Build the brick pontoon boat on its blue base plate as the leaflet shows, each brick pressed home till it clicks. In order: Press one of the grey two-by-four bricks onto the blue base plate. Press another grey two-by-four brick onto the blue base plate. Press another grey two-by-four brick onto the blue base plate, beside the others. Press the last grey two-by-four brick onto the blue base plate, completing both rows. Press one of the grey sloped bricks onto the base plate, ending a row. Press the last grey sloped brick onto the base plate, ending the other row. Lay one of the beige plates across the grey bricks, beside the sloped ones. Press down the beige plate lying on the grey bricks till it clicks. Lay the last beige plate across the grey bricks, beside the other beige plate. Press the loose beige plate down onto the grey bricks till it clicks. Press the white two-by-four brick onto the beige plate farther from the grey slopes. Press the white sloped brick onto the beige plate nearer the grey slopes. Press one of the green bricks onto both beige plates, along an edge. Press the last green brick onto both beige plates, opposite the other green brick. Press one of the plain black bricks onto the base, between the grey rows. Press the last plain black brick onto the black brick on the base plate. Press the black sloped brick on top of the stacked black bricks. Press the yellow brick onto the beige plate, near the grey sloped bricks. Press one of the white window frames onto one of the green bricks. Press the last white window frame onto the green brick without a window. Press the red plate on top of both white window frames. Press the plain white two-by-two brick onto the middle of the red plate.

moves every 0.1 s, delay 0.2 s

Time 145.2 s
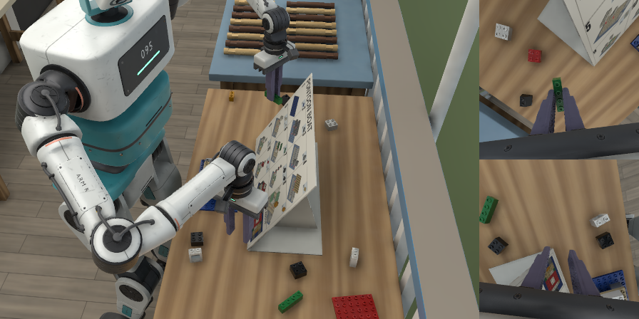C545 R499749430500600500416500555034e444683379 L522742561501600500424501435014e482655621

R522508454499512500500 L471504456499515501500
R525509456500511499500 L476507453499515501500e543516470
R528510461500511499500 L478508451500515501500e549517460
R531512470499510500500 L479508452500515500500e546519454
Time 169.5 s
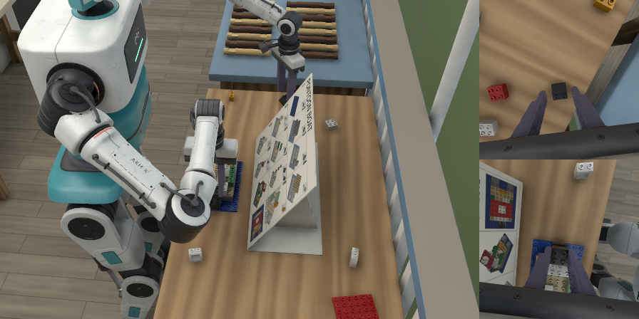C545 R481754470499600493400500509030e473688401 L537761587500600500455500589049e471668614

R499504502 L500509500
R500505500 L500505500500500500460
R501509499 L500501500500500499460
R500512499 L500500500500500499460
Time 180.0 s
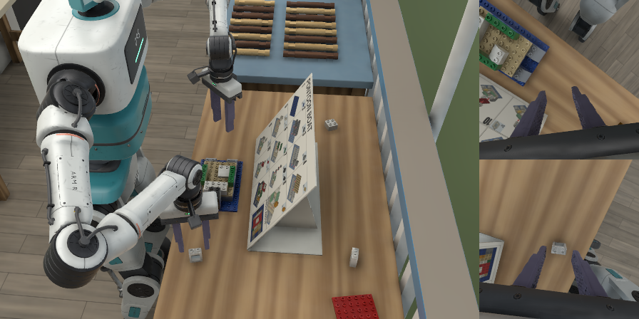C545 R471754428500600500401500487050e434668365 L486747537500600499440501580050e477668608

L504505550500520500500
L504506550500520500500
L505507550501520500500
L504508550501520500500
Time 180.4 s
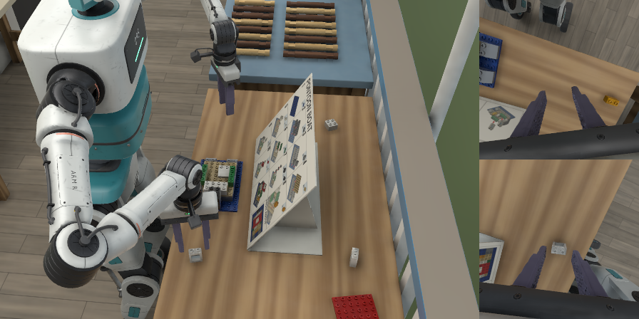C545 R471754428500600500401500487050e434668365 L488749559500600499467501594050e461662624

L504509549501520500500
L503511544501518500500
L503512538500514500500
L503513529500509500500
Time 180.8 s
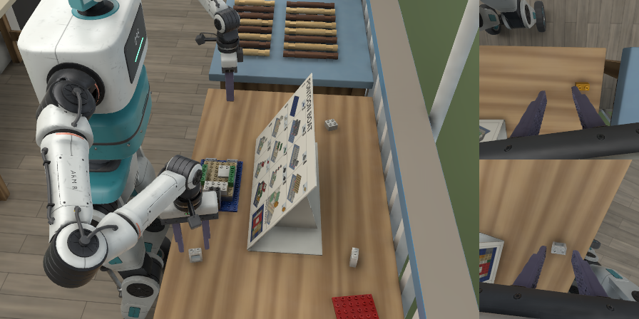C545 R471754428500600500401500487050e434668365 L490753581500600500496500600050e444659633

L502513519
L501508509501501500500
hold
hold
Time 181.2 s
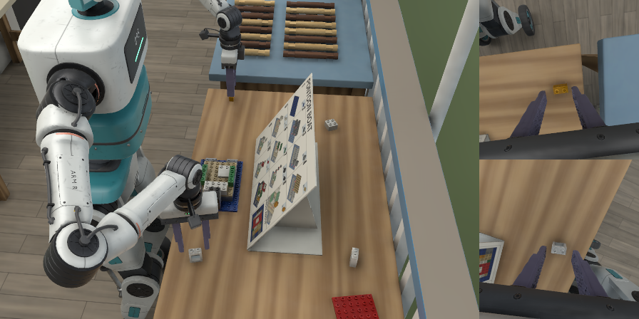C545 R471754428500600500401500487050e434668365 L491759592500600500507500600050e438659635

hold
L500500500
L500504500
L500511500
L500515501
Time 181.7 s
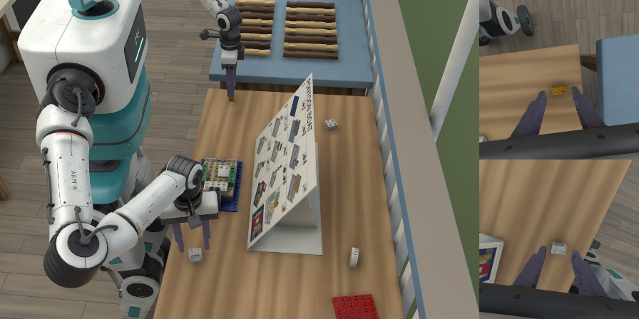C545 R471754428500600500401500487050e434668365 L491759592500600500508500600050e438659635

L500515500
L499511500
L500506500
L500503500
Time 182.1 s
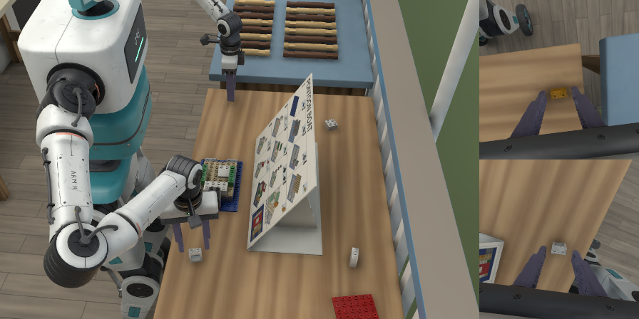C545 R471754428500600500401500487050e434668365 L491764593500600500508500600050e440661634

hold
hold
L500500500500500500460
L500500500500500500460
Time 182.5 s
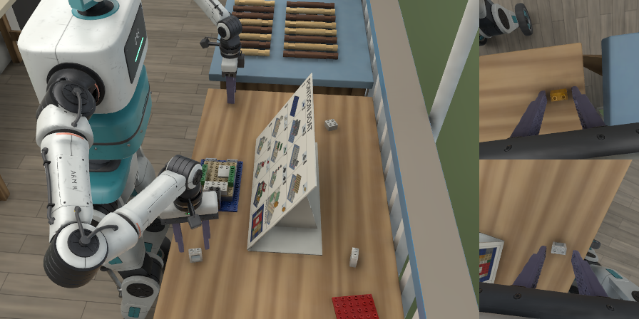C545 R471754428500600500401500487050e434668365 L491766593500600500508500600050e441661634

L500500500500500500460
hold
L500500500500500500460
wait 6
L500494500
L500487498500499500500
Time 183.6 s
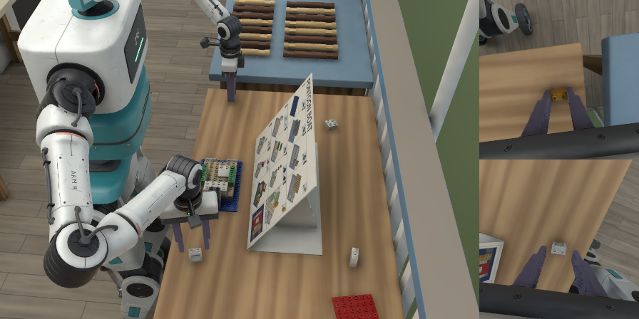C545 R471754428500600500401500487050e434668365 L491766593500600500508500600030e441661634

L499478489500494500500
L498473478500488500500
L497475465500481500500
L497481455500475500500e525501492
